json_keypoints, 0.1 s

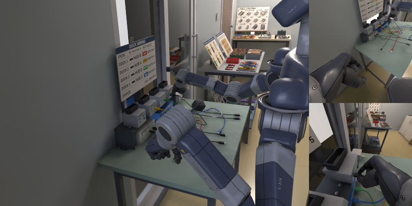R 692 -536 140, 56 -8 -83, -14 -99 0, 0, tips 12 39 123, 16 59 127, 6 45 62, -10 44 56, -22 42 51. L 364 301 273, -16 -34 -93, -91 42 0, 14, tips 15 -26 124, 16 -68 126, 6 -43 74, -10 -41 66, -21 -39 59. Base. Camera 119 891 714, 41 -83 -38, -90 -42 -6
{"right": {"points": [625.0, -527.0, 239.6, 693.2, -526.4, 140.4, 690.3, -546.2, 140.3], "thumb": [12.4, 39.3, 123.1], "index": [15.8, 59.0, 126.7], "middle": [6.5, 45.0, 62.3], "ring": [-10.1, 43.5, 55.6], "little": [-21.9, 41.9, 50.5]}, "left": {"points": [382.5, 341.7, 384.7, 348.4, 307.9, 273.4, 379.3, 293.5, 273.5], "thumb": [14.5, -26.5, 124.2], "index": [15.5, -67.9, 125.8], "middle": [6.0, -43.3, 74.3], "ring": [-9.7, -40.6, 65.6], "little": [-21.0, -39.4, 59.3]}, "base": [0.0, 0.0, 0.000]}

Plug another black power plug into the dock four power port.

{"right": {"points": [624.3, -527.1, 239.7, 692.5, -526.5, 140.5, 689.6, -546.3, 140.4], "thumb": [16.9, 55.3, 116.6], "index": [19.8, 34.0, 116.7], "middle": [6.4, 45.0, 62.7], "ring": [-10.2, 43.2, 55.5], "little": [-21.3, 41.0, 51.2]}, "left": {"points": [382.5, 341.7, 384.6, 348.4, 307.9, 273.3, 379.3, 293.6, 273.4], "thumb": [14.7, -26.8, 124.2], "index": [15.4, -68.1, 125.8], "middle": [5.9, -43.5, 74.0], "ring": [-9.7, -40.6, 65.5], "little": [-20.8, -39.4, 59.4]}, "base": [-0.1, 0.0, 0.000]}
